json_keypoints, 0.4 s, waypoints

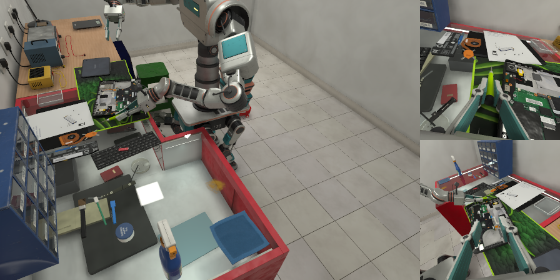R 534 -120 1047, 32 80 -50, 93 -37 0, 42. L 618 280 829, 87 -15 -46, -16 -99 0, 13. Camera 670 1339 1595, -33 -65 -68, -90 43 3
{"right": {"points": [495.2, -216.8, 1107.6, 505.1, -108.9, 1047.5, 562.5, -132.0, 1047.2]}, "left": {"points": [512.9, 297.9, 885.1, 615.0, 264.0, 829.4, 620.4, 296.4, 829.3]}}

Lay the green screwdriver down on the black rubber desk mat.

{"right": {"points": [495.2, -217.0, 1107.6, 505.1, -109.1, 1047.5, 562.5, -132.2, 1047.3]}, "left": {"points": [513.2, 297.6, 885.8, 614.0, 256.4, 829.9, 621.9, 303.5, 829.8]}}
